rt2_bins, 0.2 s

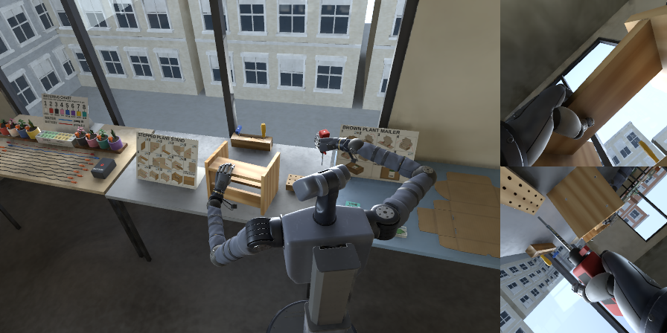R 671 -124 1162, 98 19 -10, -21 93 -29, 0, tips 24 34 125, 21 48 113, 5 33 94, -8 31 94, -26 43 104. L 636 341 1049, 92 -39 3, 11 18 -98, 10, tips 20 -32 124, 21 -59 126, 3 -56 124, -12 -55 120, -28 -54 108. Base. Camera -663 232 2225, 74 1 -67, -6 -100 -8

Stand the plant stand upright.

0 128 128 128 128 128 128 255 128 128 128 128 128 128 128 128 128 128 128 128 128 128 128 129 132 123 121 133 128 255 128 128 128 128 128 128 128 128 128 128 128 128 128 128 128 128 128 128
